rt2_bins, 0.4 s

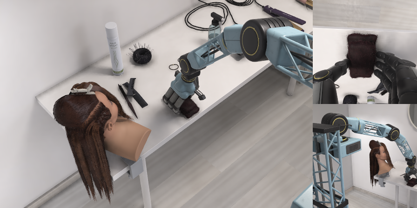R 927 -185 792, 26 1 -97, 1 100 1, 71, tips 0 -54 176, 30 40 178, 0 40 178, -30 40 178. Camera 25 647 2094, 54 -42 -73, -66 -75 -6

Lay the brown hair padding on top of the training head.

0 128 128 128 128 128 128 176 128 132 128 128 126 127 128 128 128 128 126 127
